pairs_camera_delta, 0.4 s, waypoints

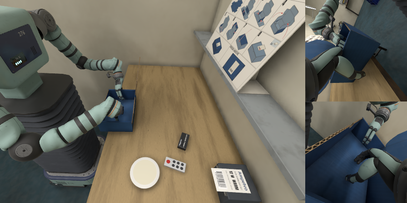R -185 85 763, -2 73 68, 8 -68 73, 49, tips 13 9 104, 17 70 105, 4 70 105. L -189 -33 877, 29 76 58, -2 -60 80, 35, tips 12 -16 105, 17 -63 105, 4 -63 105. Base. Camera 1405, 3 -73 -68

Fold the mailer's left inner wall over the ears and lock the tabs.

R: position x=+0 y=+9 z=+5 rotation rx=-1.5 ry=-0.6 rz=+0.3 grip=-1 thumb thumb_x=+0 thumb_y=+0 thumb_z=+0 index index_x=+0 index_y=-7 index_z=+0 middle middle_x=+0 middle_y=+4 middle_z=+2 | L: position x=+2 y=+5 z=+7 rotation rx=+1.3 ry=+0.6 rz=-0.6 grip=+1 thumb thumb_x=+0 thumb_y=+0 thumb_z=+0 index index_x=+0 index_y=+0 index_z=+0 middle middle_x=+0 middle_y=+0 middle_z=+0 | base forward=+0 left=+0 turn_left=+0.0
